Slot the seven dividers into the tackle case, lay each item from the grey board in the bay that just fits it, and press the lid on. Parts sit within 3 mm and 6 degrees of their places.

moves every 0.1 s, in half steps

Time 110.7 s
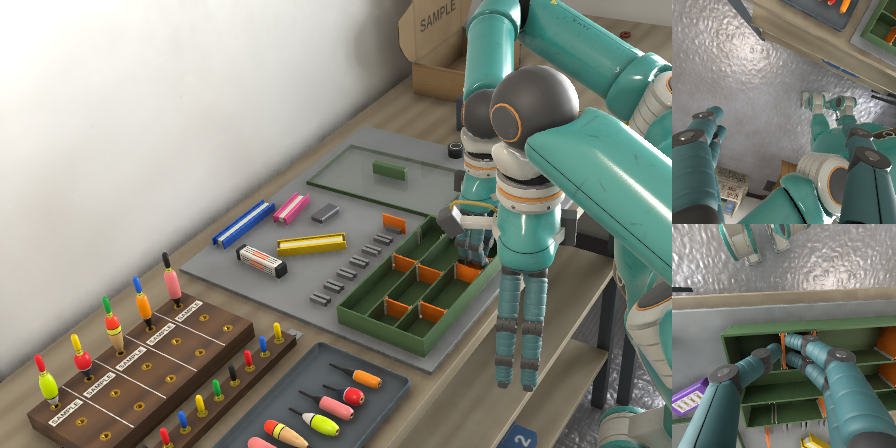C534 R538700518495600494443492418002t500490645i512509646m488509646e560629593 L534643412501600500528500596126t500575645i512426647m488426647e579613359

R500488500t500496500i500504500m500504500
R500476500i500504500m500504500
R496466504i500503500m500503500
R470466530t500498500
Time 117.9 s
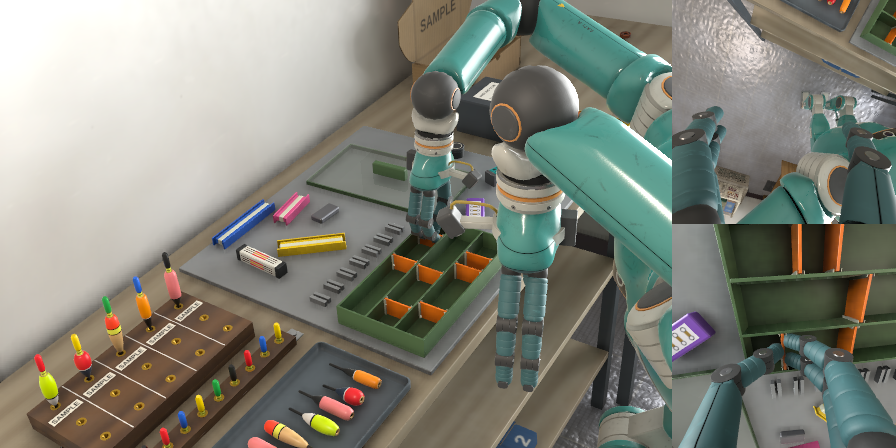C534 R521700535495600492441491420000t500492645i512506646m488507646e567634601 L534643412501600500528500596126t500575645i512426647m488426647e579613359

R500498500t500506498i500495498m500495498
Rt500499500i500501500m500501500
R500496500t500498500i500502500m500502500
R500494500t500497500i500503500m500503500
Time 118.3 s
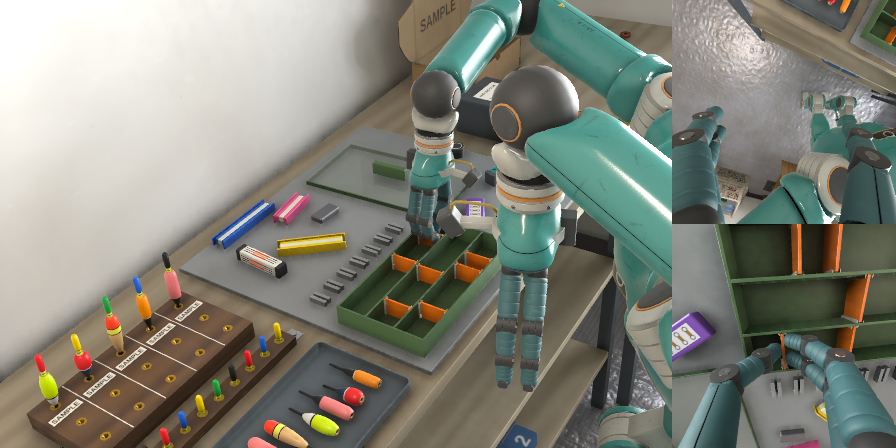C534 R521699535495600492441491420002t500490645i512508647m488509646e567634601 L534643412501600500528500596126t500575645i512426647m488426647e579613359

R500490500t500497500i500504500m500504500e504486498
R500478500t500495500i500506500m500505500e504484496
R500468500t500497500
R500470500t500498500
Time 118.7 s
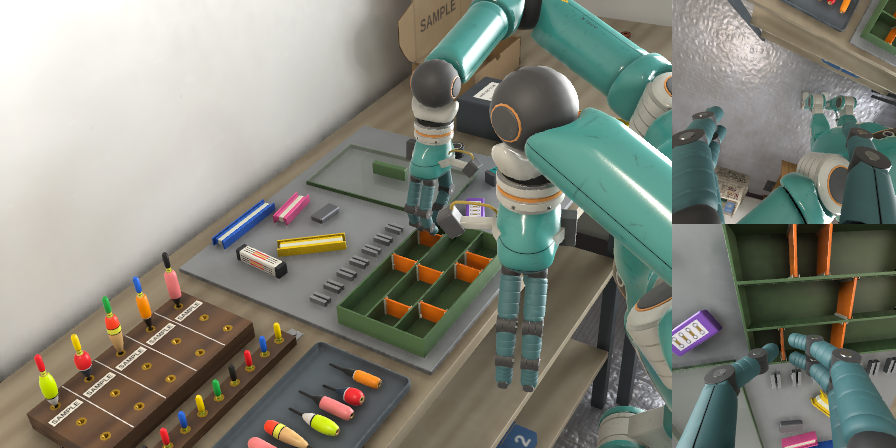C534 R521694535495600492441490420011t500485645i512513647m488513646e568632600 L534643412501600500528500596126t500575645i512426647m488426647e579613359

R498474500t500499500
R500484500
hold
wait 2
Rt500497501i500503501m500504501
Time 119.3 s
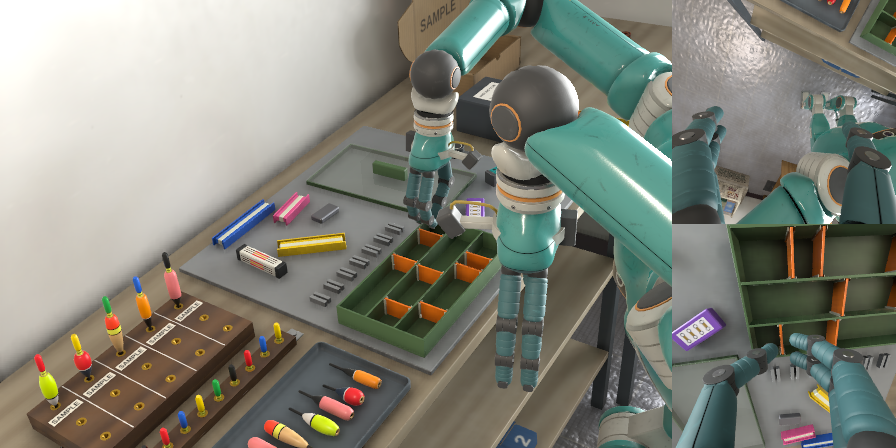C534 R521691535495600492441490420012t500485645i512514647m488514646e568630600 L534643412501600500528500596126t500575645i512426647m488426647e579613359

Rt500483505i500517504m500518505
Rt500463505i500535504m500538505
Rt500452501i500550500m500551500
Rt500457496i500541497m500541496
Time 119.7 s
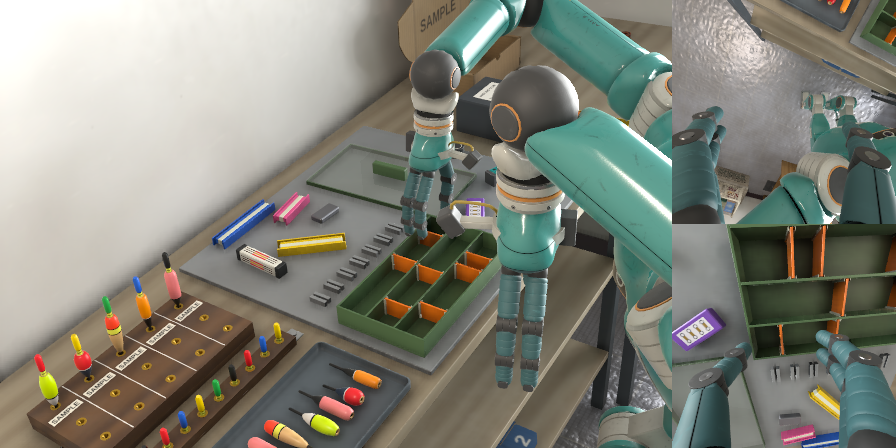C534 R521691535495600492441491420091t500446651i512553651m488554651e568630600 L534643412501600500528500596126t500575645i512426647m488426647e579613359

Ri500530495m500528495
Rt500486496
hold
hold
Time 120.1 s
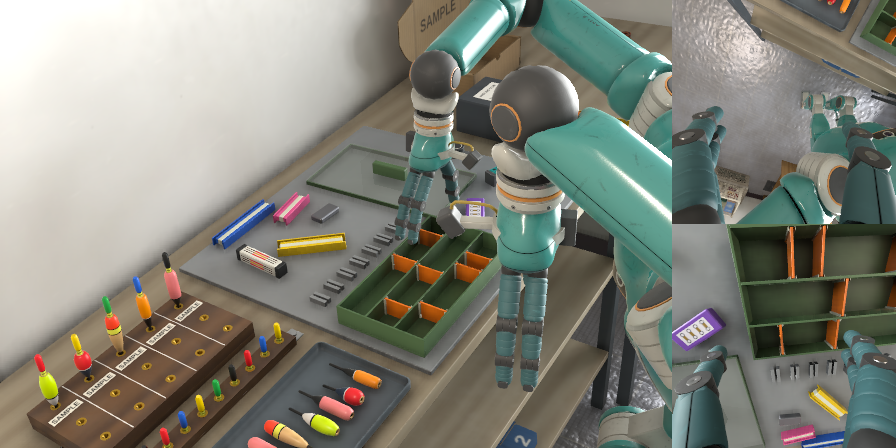C534 R521691535495600492441491420126t500426646i512573647m488574647e568630600 L534643412501600500528500596126t500575645i512426647m488426647e579613359

hold
R512496512502516500500t500511500i500492500m500492500
R526494526502534498500t500512500i500488500m500488500
R540496540504554496500t500511500i500489500
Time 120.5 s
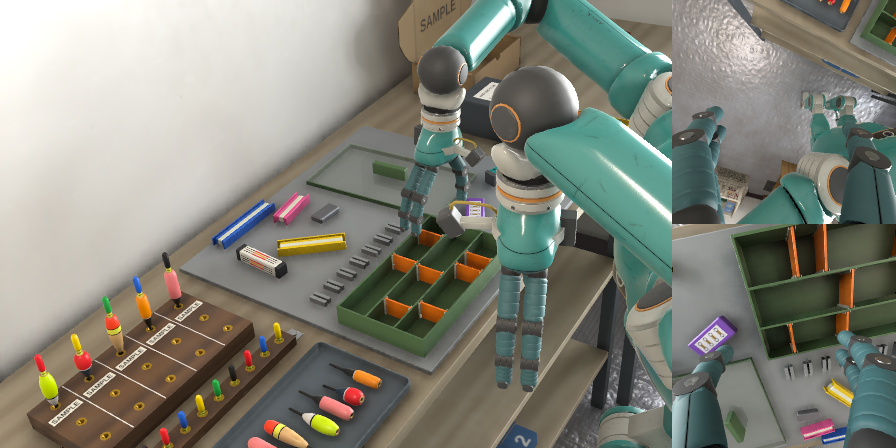C534 R525691539495600494427492432112t500436646i512564647m488565647e571630602 L534643412501600500528500596126t500575645i512426647m488426647e579613359

R548500548504568496500t500508499i500490499m500490499e552490526
R550502550502574496500t500506499i500489499m500490499e558492526
R552502552502576494500t500506500i500489500m500489500e560498526
R552502552502576492500t500506500i500488500m500489500
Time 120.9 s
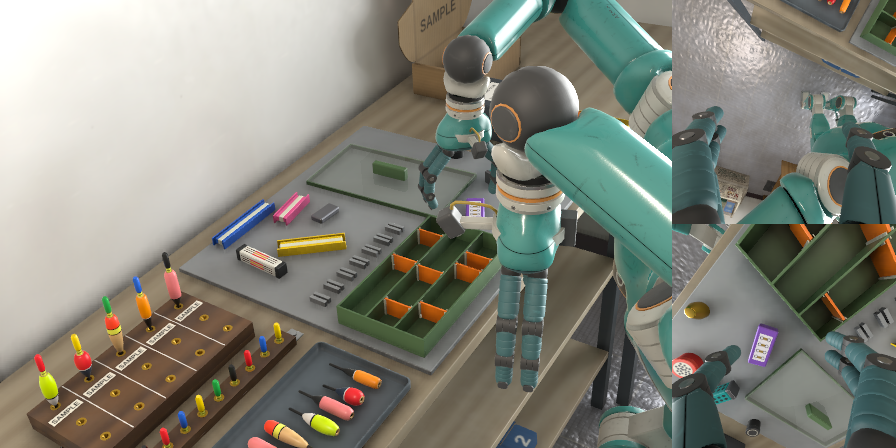C534 R536691551497600499402497482092t500443646i512552646m488553647e584629608 L534643412501600500528500596126t500575645i512426647m488426647e579613359

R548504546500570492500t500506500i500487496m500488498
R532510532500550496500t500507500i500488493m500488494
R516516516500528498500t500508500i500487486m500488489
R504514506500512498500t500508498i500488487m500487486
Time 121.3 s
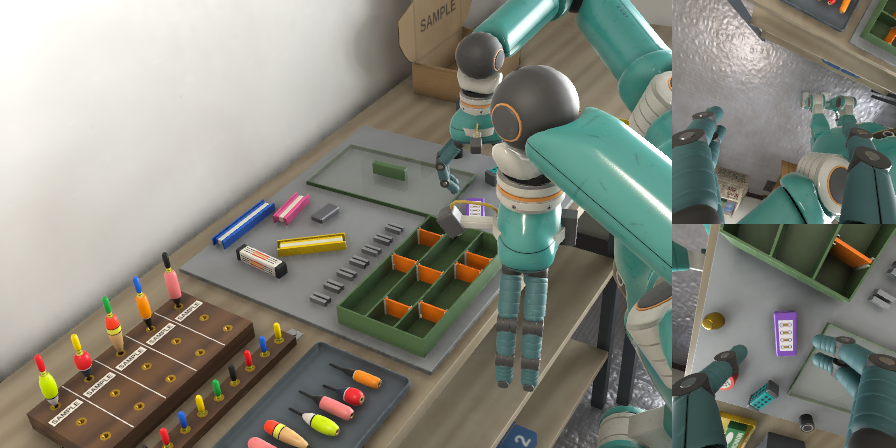C534 R542694556500600500401500514068t500451646i512535637m488537639e593631612 L534643412501600500528500596126t500575645i512426647m488426647e579613359

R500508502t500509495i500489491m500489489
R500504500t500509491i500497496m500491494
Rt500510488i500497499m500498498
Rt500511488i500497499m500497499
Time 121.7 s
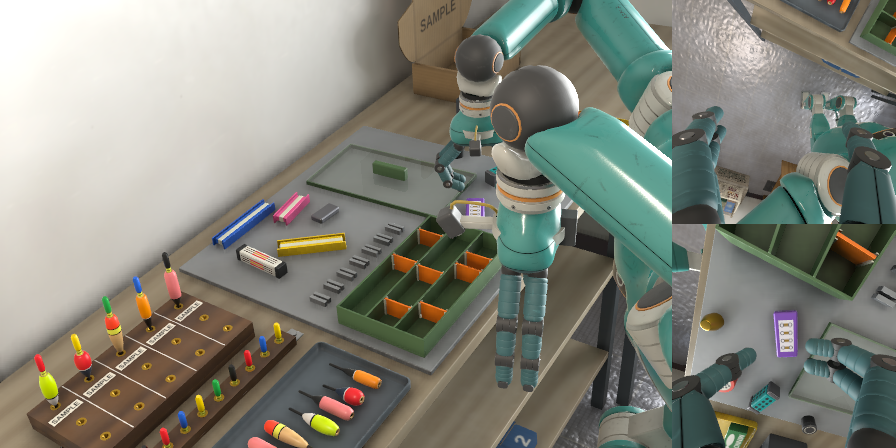C534 R542694557500600500401500515047t500464635i512529631m488528631e593631612 L534643412501600500528500596126t500575645i512426647m488426647e579613359

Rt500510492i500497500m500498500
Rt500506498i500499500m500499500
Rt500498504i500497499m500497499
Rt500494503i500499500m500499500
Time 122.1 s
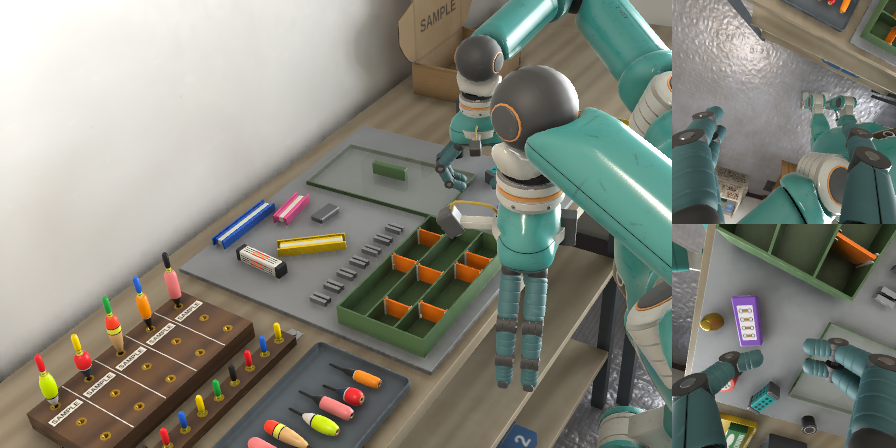C534 R542694557500600500401500514039t500469632i512526630m488526630e592631612 L534643412501600500528500596126t500575645i512426647m488426647e579613359

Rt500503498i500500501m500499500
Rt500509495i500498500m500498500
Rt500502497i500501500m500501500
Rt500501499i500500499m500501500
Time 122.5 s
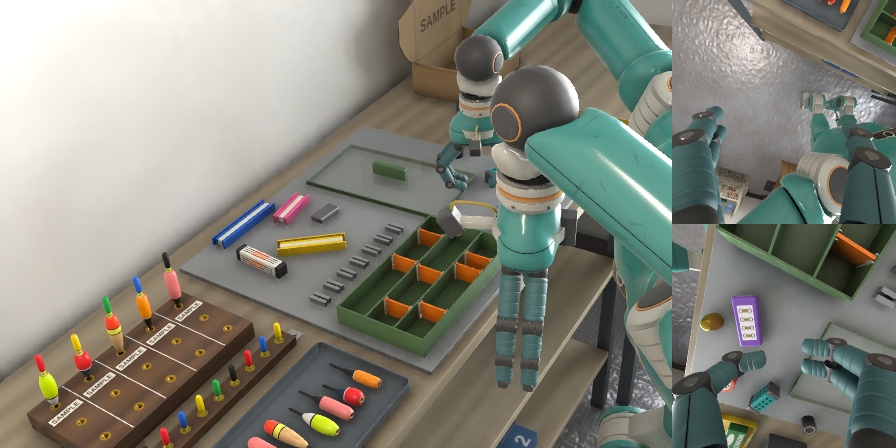C534 R542694557500600500401500514035t500473629i512525630m488525630e592631612 L534643412501600500528500596126t500575645i512426647m488426647e579613359

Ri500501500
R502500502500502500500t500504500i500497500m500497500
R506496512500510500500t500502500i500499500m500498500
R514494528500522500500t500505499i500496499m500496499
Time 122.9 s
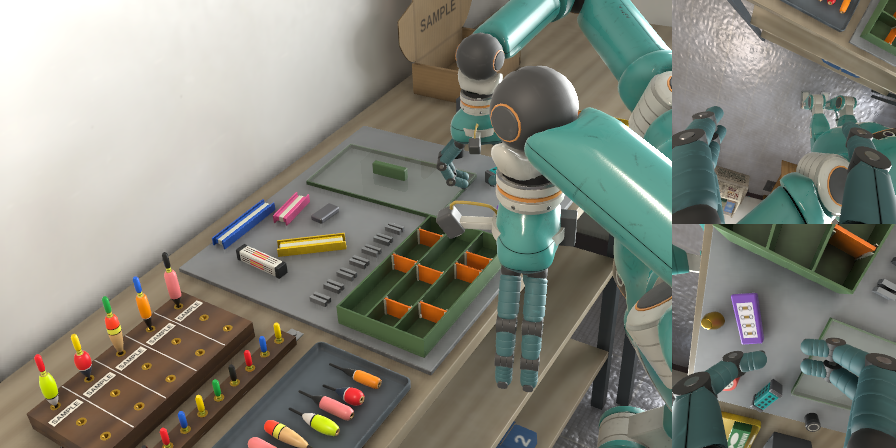C534 R543694558500600500402500520032t500474629i512524630m488524630e594631612 L534643412501600500528500596126t500575645i512426647m488426647e579613359

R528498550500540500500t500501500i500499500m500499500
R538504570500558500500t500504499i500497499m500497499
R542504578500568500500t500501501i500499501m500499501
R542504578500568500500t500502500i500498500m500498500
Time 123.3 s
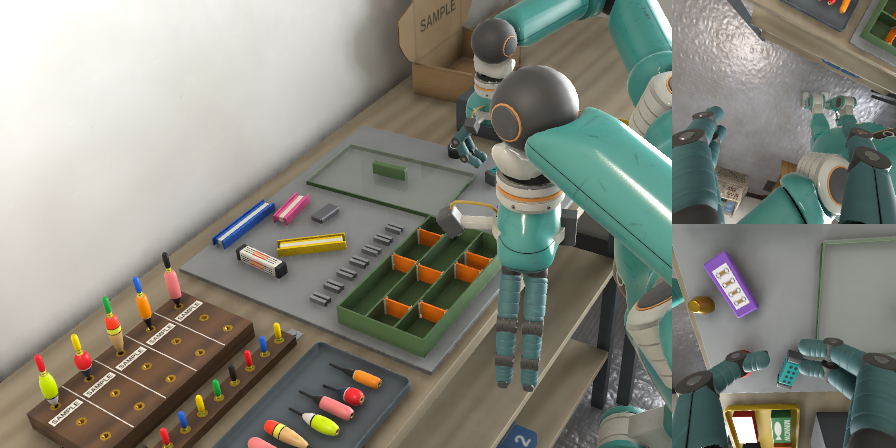C534 R551694573500600500420500560027t500477629i512522630m488522630e611635616 L534643412501600500528500596126t500575645i512426647m488426647e579613359

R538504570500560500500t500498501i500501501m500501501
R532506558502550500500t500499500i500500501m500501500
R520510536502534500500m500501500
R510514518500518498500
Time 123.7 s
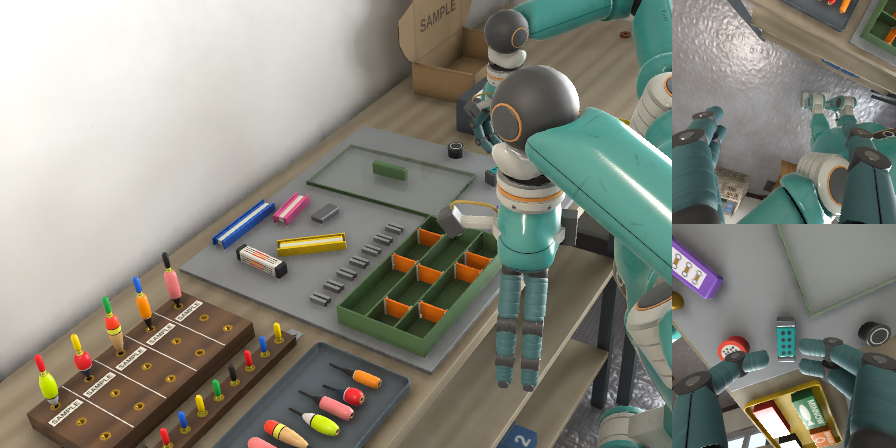C534 R557696584500600500444500583029t500476629i512522631m488522630e625638615 L534643412501600500528500596126t500575645i512426647m488426647e579613359

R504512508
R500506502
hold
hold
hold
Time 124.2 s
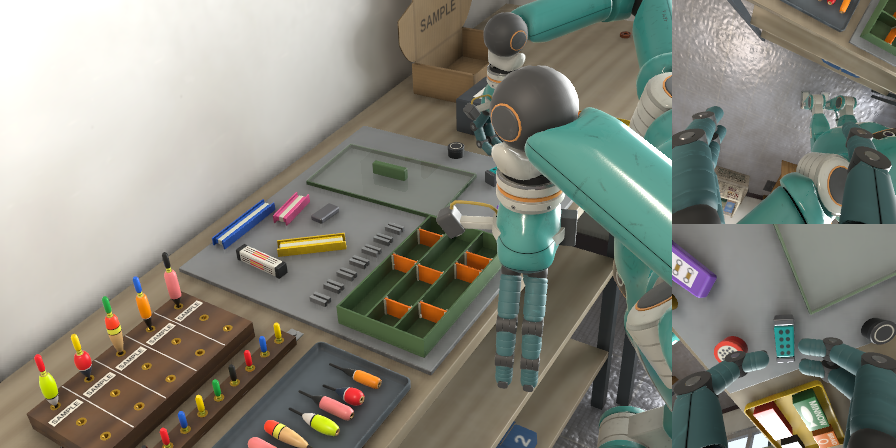C534 R557697585501600500445500583029t500476629i512522631m488522630e625639615 L534643412501600500528500596126t500575645i512426647m488426647e579613359

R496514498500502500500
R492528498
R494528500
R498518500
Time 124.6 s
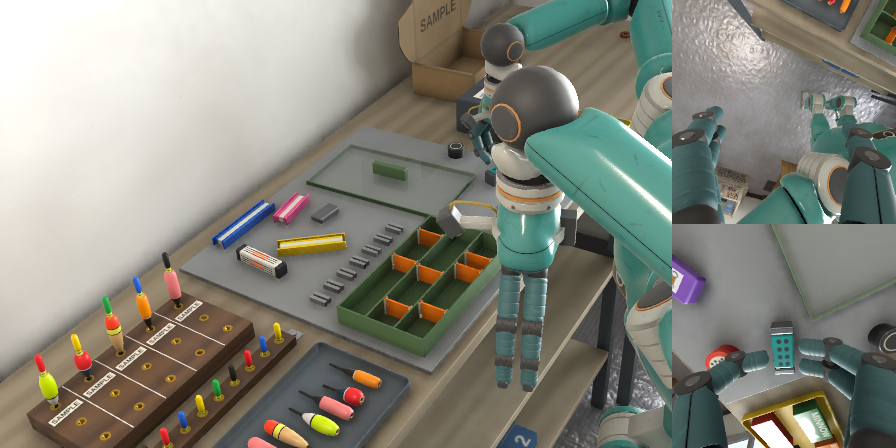C534 R556702585501600500446501584029t500476629i512522631m488522630e624638616 L534643412501600500528500596126t500575645i512426647m488426647e579613359

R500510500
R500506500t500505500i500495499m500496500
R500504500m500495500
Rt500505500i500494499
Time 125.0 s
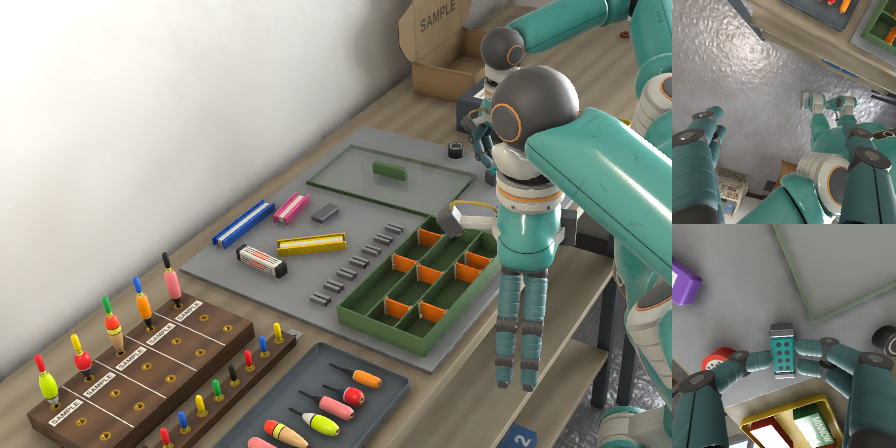C534 R556704584501600500446501584021t500480629i512518630m488519630e623639616 L534643412501600500528500596126t500575645i512426647m488426647e579613359

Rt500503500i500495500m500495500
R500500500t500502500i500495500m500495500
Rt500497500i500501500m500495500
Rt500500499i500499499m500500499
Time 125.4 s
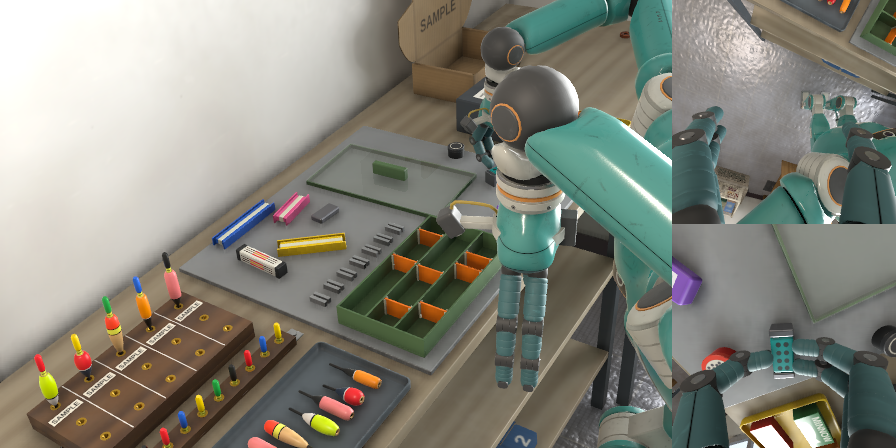C534 R556703584501600500446500584018t500480630i512516631m488515631e623639616 L534643412501600500528500596126t500575645i512426647m488426647e579613359

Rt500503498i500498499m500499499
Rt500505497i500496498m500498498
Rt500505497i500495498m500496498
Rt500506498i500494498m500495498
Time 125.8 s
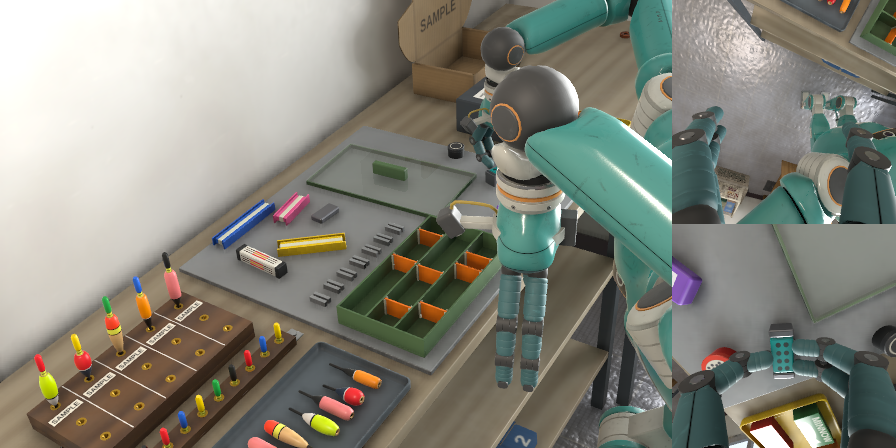C534 R556704584501600500446500584018t500481629i512516630m488516630e623639616 L534643412501600500528500596126t500575645i512426647m488426647e579613359

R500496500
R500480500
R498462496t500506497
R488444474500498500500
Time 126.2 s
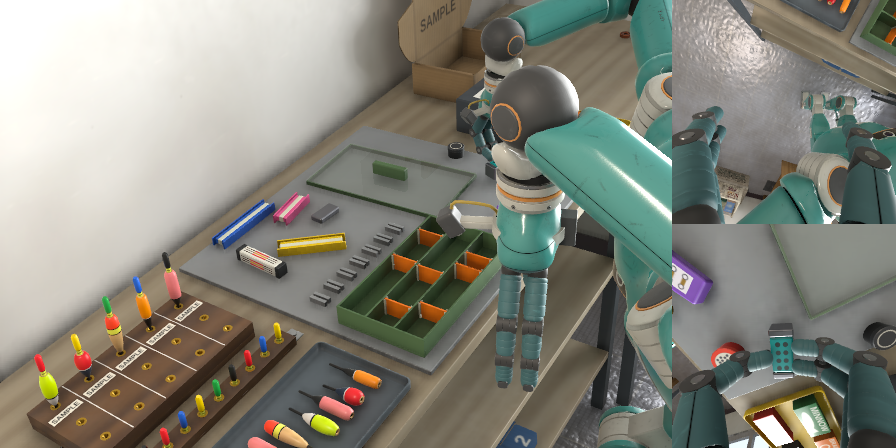C534 R556698583500600500446500584018t500480630i512515631m488515630e623638616 L534643412501600500528500596126t500575645i512426647m488426647e579613359

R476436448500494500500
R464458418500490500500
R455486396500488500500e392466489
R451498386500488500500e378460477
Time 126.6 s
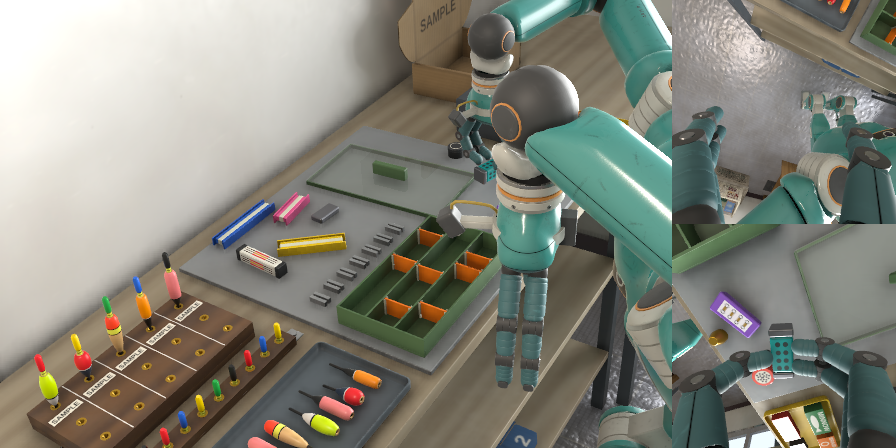C534 R547690564500600501439500579018t500480630i512515631m488515630e606633615 L534643412501600500528500596126t500575645i512426647m488426647e579613359

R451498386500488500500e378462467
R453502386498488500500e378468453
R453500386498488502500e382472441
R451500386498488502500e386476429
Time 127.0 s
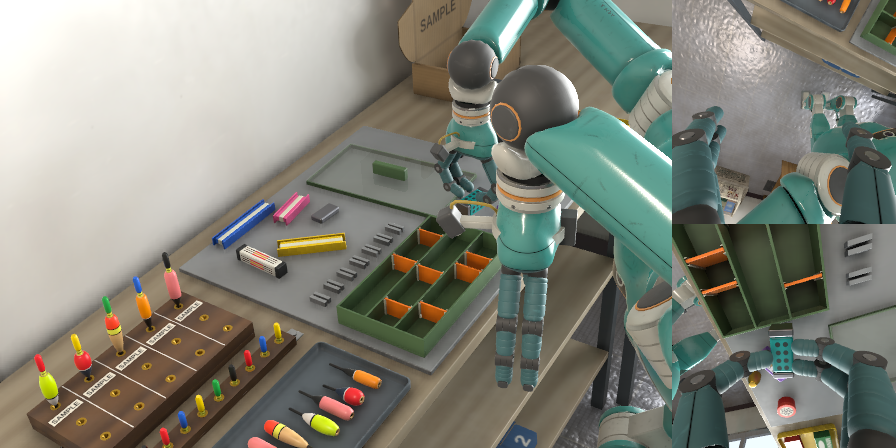C534 R537690539500600501432499574018t500480630i512515631m488515630e579626604 L534643412501600500528500596126t500575645i512426647m488426647e579613359

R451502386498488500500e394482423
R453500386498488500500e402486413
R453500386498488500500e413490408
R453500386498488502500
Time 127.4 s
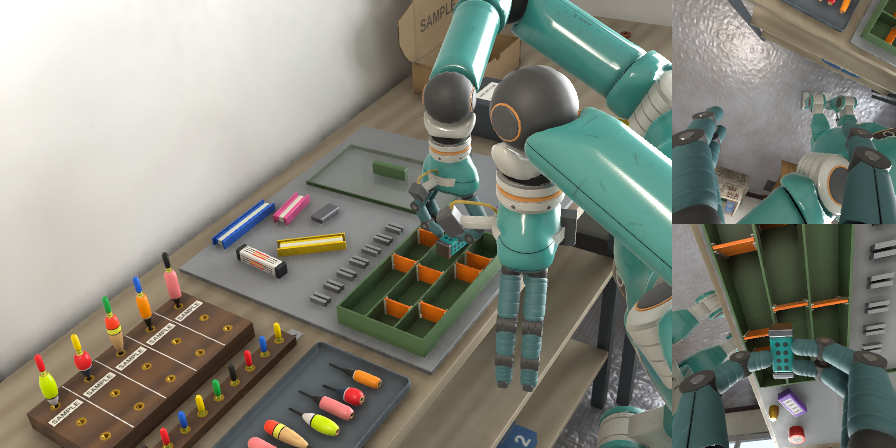C534 R526690514501600500426500567018t500480630i512515631m488515630e556622585 L534643412501600500528500596126t500575645i512426647m488426647e579613359

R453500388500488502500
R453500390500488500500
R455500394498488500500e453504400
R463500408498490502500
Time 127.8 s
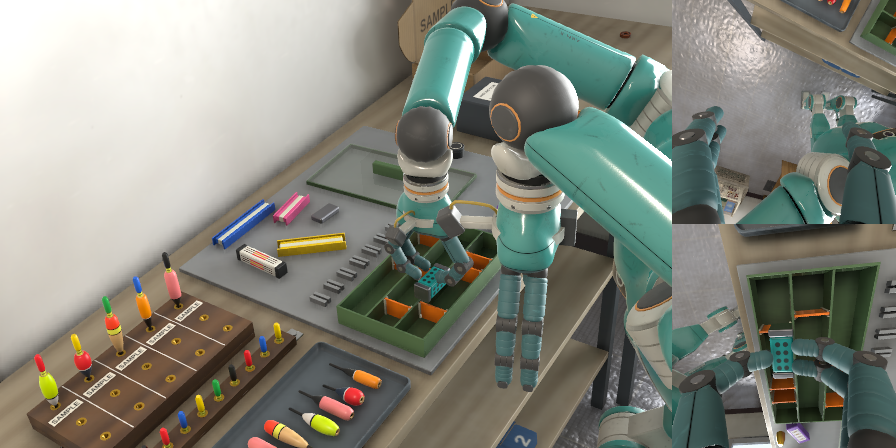C534 R516690490501600500420500560018t500480630i512515631m488515630e543623562 L534643412501600500528500596126t500575645i512426647m488426647e579613359

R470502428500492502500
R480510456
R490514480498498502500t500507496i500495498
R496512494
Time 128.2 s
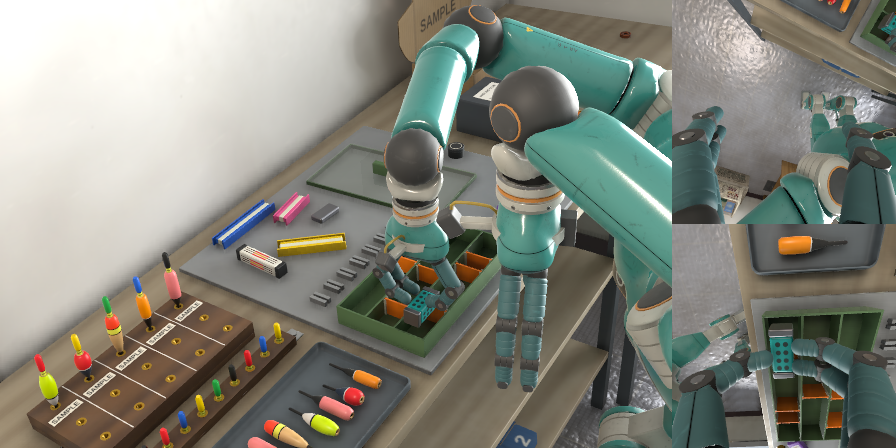C534 R512692482500600500418500558018t500481630i512515631m488515630e539625551 L534643412501600500528500596126t500575645i512426647m488426647e579613359

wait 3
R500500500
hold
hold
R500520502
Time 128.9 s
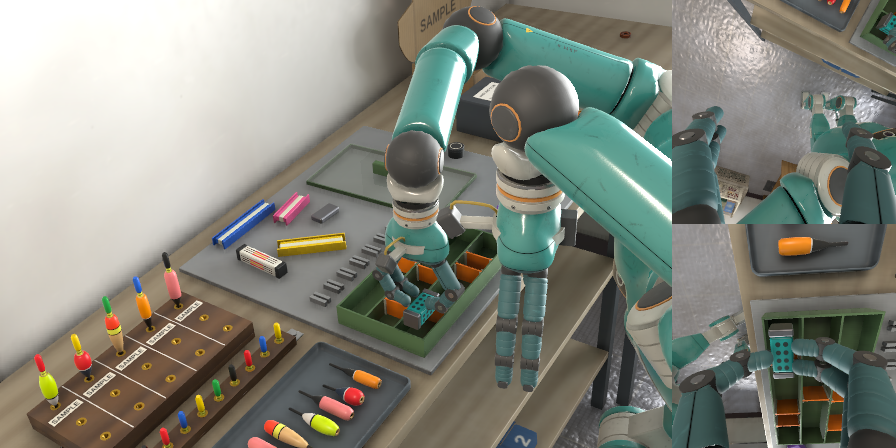C534 R512693481500600500418500558018t500481630i512515631m488515631e539626551 L534643412501600500528500596126t500575645i512426647m488426647e579613359

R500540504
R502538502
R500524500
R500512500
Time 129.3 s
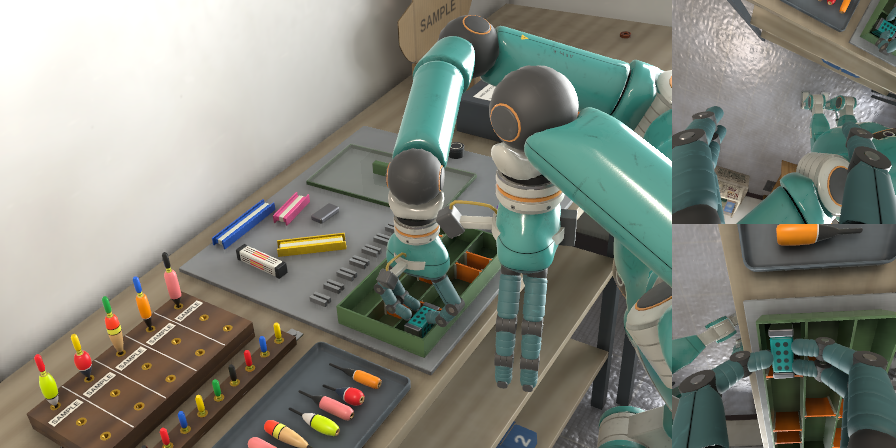C534 R512700482500600500418500558018t500481630i512515631m488515631e537629551 L534643412501600500528500596126t500575645i512426647m488426647e579613359

hold
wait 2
Rt500504498i500497499m500498499
R500498500t500499500i500499500m500499500
Rt500498500i500502500m500502500
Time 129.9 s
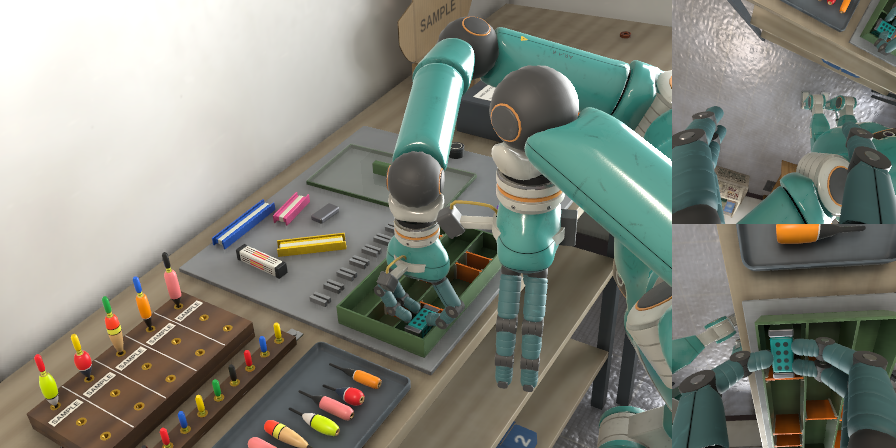C534 R512700482500600500418500558018t500481630i512515631m488515631e537630551 L534643412501600500528500596126t500575645i512426647m488426647e579613359

Rt500497500i500503500m500503500
Rt500494500i500508500m500508500
Rt500496500
hold
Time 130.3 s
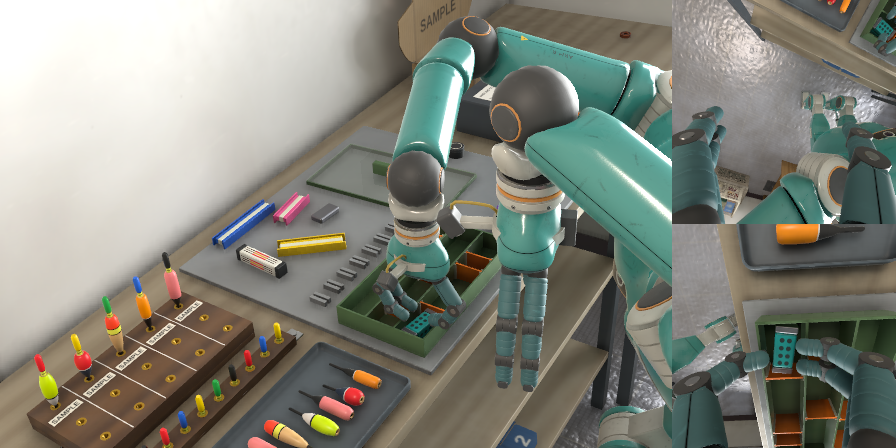C534 R512700482500600500418500558028t500476630i512521631m488521631e537630551 L534643412501600500528500596126t500575645i512426647m488426647e579613359

hold
hold
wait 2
R500498500
R500496500
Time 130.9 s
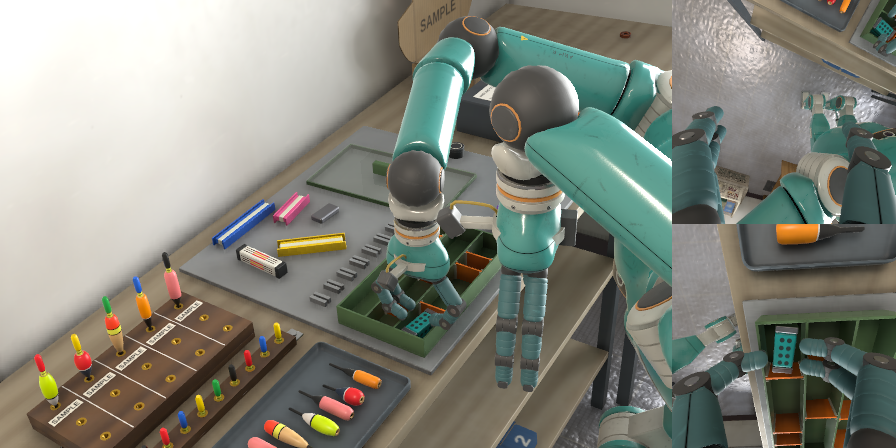C534 R512700482500600500418500558031t500475630i512523631m488523631e537630551 L534643412501600500528500596126t500575645i512426647m488426647e579613359

R500494500
R500492500
R500486500
R502484508t500499500i500502500m500502500
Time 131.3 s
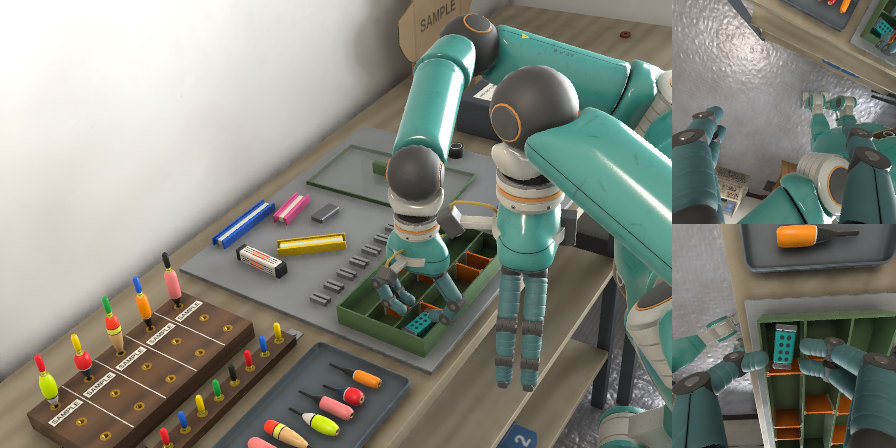C534 R512698482500600500419500558031t500475630i512523631m488523631e538629552 L534643412501600500528500596126t500575645i512426647m488426647e579613359

R504482518e510482514
R510486544
R516494580
R521500604
